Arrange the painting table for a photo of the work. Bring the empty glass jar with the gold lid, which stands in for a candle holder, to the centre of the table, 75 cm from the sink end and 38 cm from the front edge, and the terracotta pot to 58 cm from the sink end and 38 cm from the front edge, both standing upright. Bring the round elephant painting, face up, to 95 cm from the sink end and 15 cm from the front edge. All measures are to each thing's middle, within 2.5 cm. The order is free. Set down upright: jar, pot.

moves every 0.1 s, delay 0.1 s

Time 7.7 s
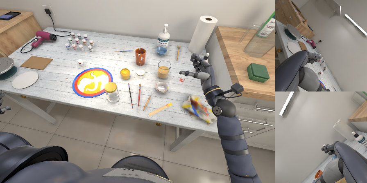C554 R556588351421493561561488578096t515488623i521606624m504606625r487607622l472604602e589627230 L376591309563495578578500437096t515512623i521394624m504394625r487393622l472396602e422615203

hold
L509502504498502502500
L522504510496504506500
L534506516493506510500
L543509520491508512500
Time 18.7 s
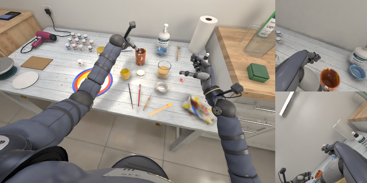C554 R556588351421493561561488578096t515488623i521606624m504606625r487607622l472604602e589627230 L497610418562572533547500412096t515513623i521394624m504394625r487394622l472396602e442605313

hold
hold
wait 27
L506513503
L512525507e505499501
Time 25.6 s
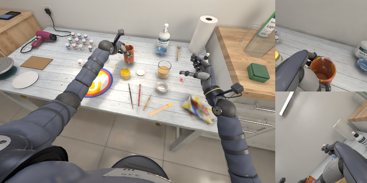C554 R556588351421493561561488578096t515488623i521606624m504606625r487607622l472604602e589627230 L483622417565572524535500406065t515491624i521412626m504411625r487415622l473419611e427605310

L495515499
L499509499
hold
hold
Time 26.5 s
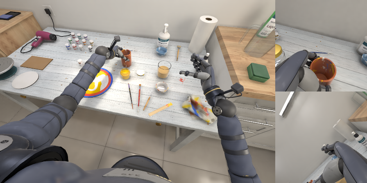C554 R556588351421493561561488578096t515488623i521606624m504606625r487607622l472604602e589627230 L481627417565572523534500406069t515494624i521410626m504410625r487414622l473417611e426606309

Lt500510500i500492500m500493500r500490500l500491497
Lt500511500r500490500l500491497
Lt500507500i500497500l499487496
Ll499490497
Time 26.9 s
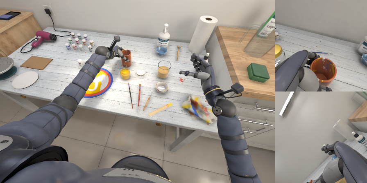C554 R556588351421493561561488578096t515488623i521606624m504606625r487607622l472604602e589627230 L480627417565572523534500406086t515504624i521402626m504403625r487404622l474413610e426606309

Ll498491497
Ll499495498
hold
L500500500
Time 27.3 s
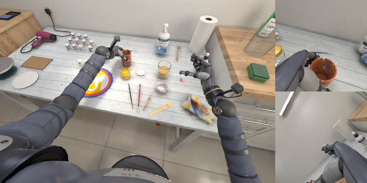C554 R556588351421493561561488578096t515488623i521606624m504606625r487607622l472604602e589627230 L480627417565572523534500406086t515504624i521403626m504403625r487402622l472402606e426606309

hold
hold
L494488498t500508499i500492499m500491500r501492500l500493496
L488476495
L481469488501502500500i500493499r500492499
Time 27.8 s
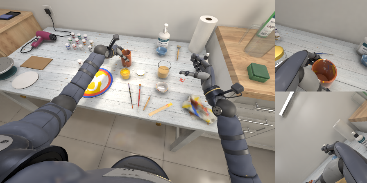C554 R556588351421493561561488578096t515488623i521606624m504606625r487607622l472604602e589627230 L478622416565572524534500406096t515510624i521396625m504396625r488396622l473399604e423605309

L478469481501505501500
L478481472501509503500
L481496464502513504500
L485510460503515505500
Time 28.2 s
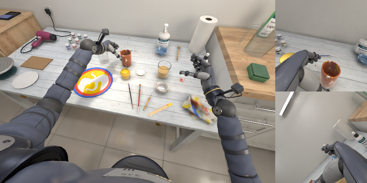C554 R556588351421493561561488578096t515488623i521606624m504606625r487607622l472604602e589627230 L469614404565574518522504403096t515512623i521394624m504394625r487393621l473398603e409605302

L489519459503516505500
L491523461503516505500e468497472
L492523463503515505500
L493521467502514504500
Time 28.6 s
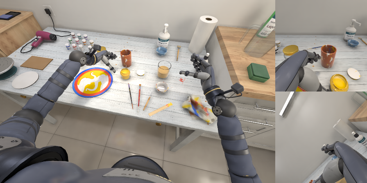C554 R556588351421493561561488578096t515488623i521606624m504606625r487607622l472604602e589627230 L464623387561579507499510400096t515512623i521394624m504394625r487393621l473398603e396604290

L494517474502511503500
L496510486501506501500
L499503495
hold
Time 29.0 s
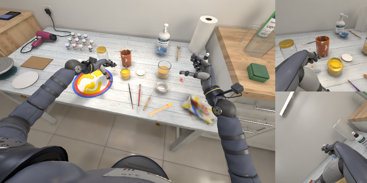C554 R556588351421493561561488578096t515488623i521606624m504606625r487607622l472604602e589627230 L462628379560580502488512401096t515512623i521394624m504394625r487393621l473398603e391603285

hold
hold
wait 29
L501512499
L501524499
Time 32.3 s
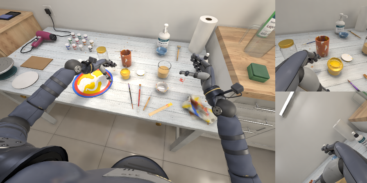C554 R556588351421493561561488578096t515488623i521606624m504606625r487607622l472604602e589627231 L463630379560580502488511401096t515512623i521394624m504394625r487393621l473398603e391604285

L501528499
L501524499
L500518499
L500512500500500501500
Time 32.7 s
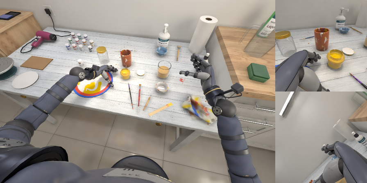C554 R556588351421493561561488578096t515488623i521606624m504606625r487607622l472604602e589627230 L463640379560580502488511401096t515512623i521394624m504394625r487393621l473398603e393607283

L500506500
hold
Lr500501501
Lt499500500
L499503499
L491502499
